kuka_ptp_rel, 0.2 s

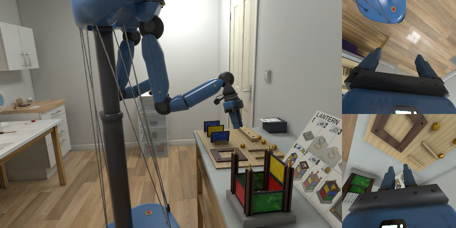R joints 26 0 117 -10 -103 31, 415 -419 184, 14 -25 -96, 87 50 0, 26. L joints 8 -25 134 0 -109 -9, 271 244 148, 0 0 -100, 0 100 0, 94. Torso joints 833. Base. Camera -248 -1283 512, 34 91 -24, 93 -36 -5

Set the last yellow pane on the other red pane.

R: PTP_REL {A1 -7.24, A2 -1.45, A3 0.15, A4 -0.37, A5 0.79, A6 1.48}
